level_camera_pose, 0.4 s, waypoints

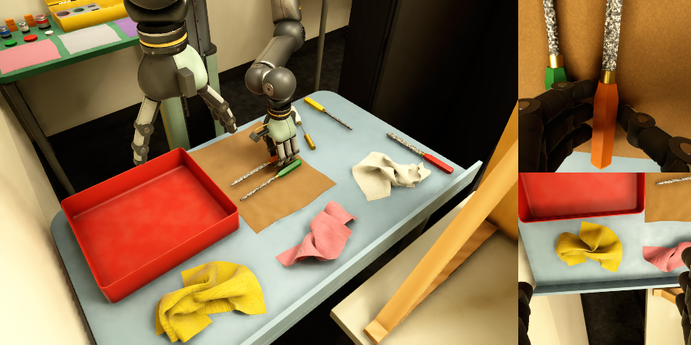R -124 351 438, 0 100 0, 80 0 60, 126, tips 0 -75 145, 23 74 147, 0 74 147, -23 74 147. L 42 682 751, 0 100 0, -60 0 80, 18, tips 0 19 145, 23 -16 147, 0 -17 147, -23 -17 147. Base. Camera 714, -1 70 71, 100 2 0
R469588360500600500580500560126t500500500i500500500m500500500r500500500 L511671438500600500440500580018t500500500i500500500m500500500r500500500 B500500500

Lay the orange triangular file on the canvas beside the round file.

L509673437500600499439501579003t500488495i500505498m500508498r500506498
